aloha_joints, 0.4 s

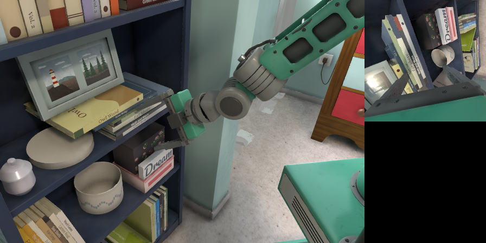R joints -61 3 27 117 6 -22 107, 361 477 701, 48 67 -57, -48 -35 -80, 106. Torso joints 279. Camera -271 509 1152, 81 -15 -56, -16 -99 3
[-1.064, 0.054, 0.463, 2.047, 0.101, -0.379, 1.866, 0.96, 0.279]

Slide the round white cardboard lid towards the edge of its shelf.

[-1.424, 0.135, 0.517, 1.975, 0.521, -0.409, 2.210, 0.96, 0.279]
